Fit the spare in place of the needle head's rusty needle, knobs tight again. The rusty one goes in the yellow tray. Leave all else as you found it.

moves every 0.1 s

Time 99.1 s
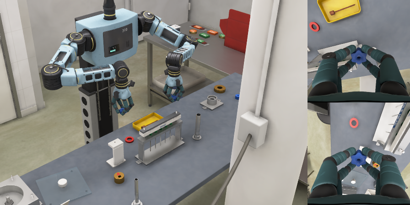C532 R467757644500600500583500444012t519487630i519514631m481514630r481486631e390702630 L528760681500600500587500549011t519513630i519486630m481486630r481515631e550718755

R560498454500490500500 L506486454500474500500
R557499457499490499500 L506494457500476500500
R549501464499492499500 L505501464499481500500
R538504472499493499500 L504505472499485499500
R524510483 L503510483499491499500
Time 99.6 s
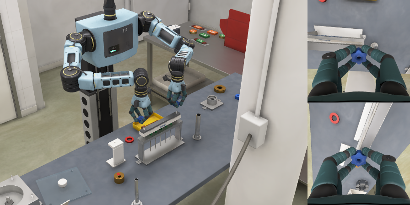C532 R488758628499600501589501455012t519487630i519514631m481514630r481486631e411704628 L530758664499600501569500573011t519513630i519486630m481486630r481515631e543715740

R513514491 L501512491499495499500
R505512497 L500509497
hold
R500501501499500499500 L500501501
hold
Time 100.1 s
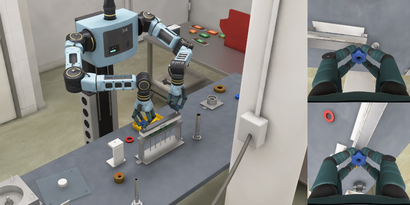C532 R491761626500600500590500456012t519487630i519514631m481514630r481486631e414705629 L531761663500600501566500575011t519513630i519486630m481486630r481515631e541716738

hold
hold
R500501502t499507498m501489496r500512495 L499502502
R500504502 L499504502
R500506502 L499506502
R500507502 L500507502
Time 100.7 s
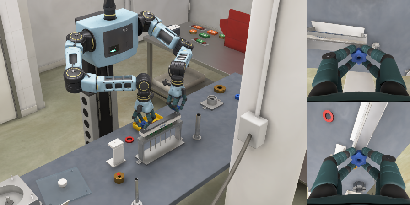C532 R491763626500600500590500456012t519486631i519514631m481514631r481486630e414706629 L531763663500600500566500575011t519513630i519486630m481486630r481515631e541716738

R500508502 L500508502t500493498r500488495
R500508501 L500508502
hold
R499502501500502500500 L500502501499501500500
R500500501500511499500 L499500501499511500500
